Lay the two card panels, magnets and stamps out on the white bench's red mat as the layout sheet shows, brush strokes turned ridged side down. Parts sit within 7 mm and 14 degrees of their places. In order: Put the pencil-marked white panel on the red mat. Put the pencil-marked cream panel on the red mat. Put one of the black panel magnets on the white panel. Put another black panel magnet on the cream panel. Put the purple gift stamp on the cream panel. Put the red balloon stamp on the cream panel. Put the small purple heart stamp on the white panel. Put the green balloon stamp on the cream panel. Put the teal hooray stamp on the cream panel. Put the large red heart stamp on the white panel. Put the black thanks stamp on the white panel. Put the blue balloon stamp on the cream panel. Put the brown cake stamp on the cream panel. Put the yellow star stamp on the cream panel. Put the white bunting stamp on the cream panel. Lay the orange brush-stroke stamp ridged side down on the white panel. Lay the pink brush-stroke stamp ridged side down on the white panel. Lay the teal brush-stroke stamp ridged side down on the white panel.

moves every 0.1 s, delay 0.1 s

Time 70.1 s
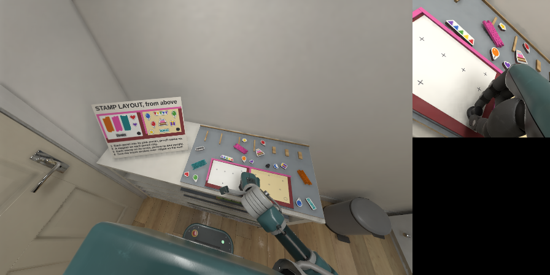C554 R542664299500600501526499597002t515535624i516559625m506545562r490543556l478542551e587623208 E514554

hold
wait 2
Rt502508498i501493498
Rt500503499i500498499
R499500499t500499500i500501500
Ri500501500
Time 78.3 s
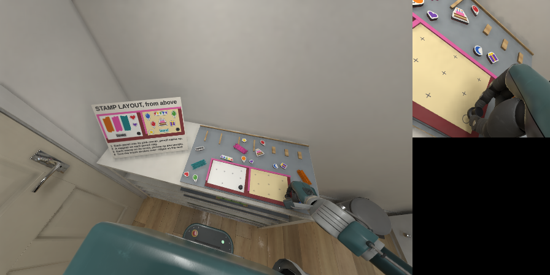C554 R592662285500600501526499597002t515535624i516559625m507545563r490543556l478542551e615578192 E514554

R499509500
R499505500
hold
hold
hold
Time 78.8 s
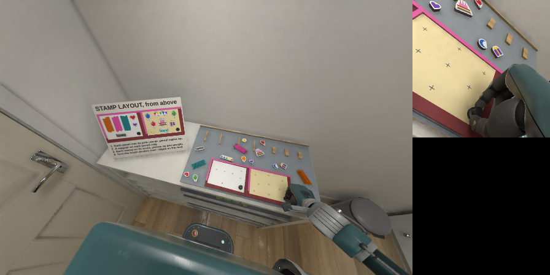C554 R592665285500600501526499597002t515535624i516559625m507545563r490543556l478542551e614581192 E514554

Rt501505499i501495499
Rt500501500i500499500
Rt500499500i500501500
Rt500498500i500501500
Rt500498500i500502500
Rt500497500i499503500
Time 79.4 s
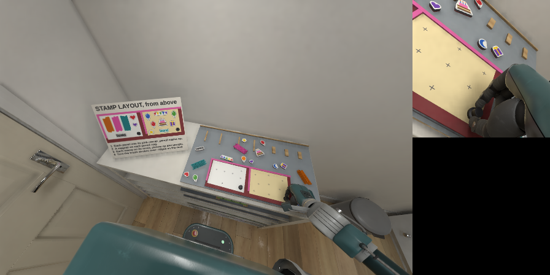C554 R592665285500600501526499597006t515532624i516561625m507545563r490543556l478542551e614581192 E514554

Rt500491500i499509500m500499504r500499504l501498502
Rt500490500i499510500l501497503
Rm500499508r500498507l500499504
Rm500500505l500499503
Rm499500506r500501503
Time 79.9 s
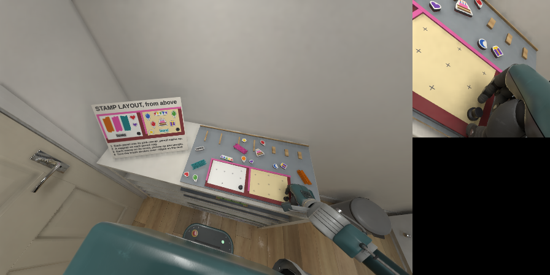C554 R592665285500600501526499597021t514522624i515572625m507544570r490541563l478539556e614581192 E514554

Ri500501500m499500502r500500502l500500502
R499498500m500500502r500500502l500500502
R499494500m500500502r500499502
R499489500l501500502
R499484500
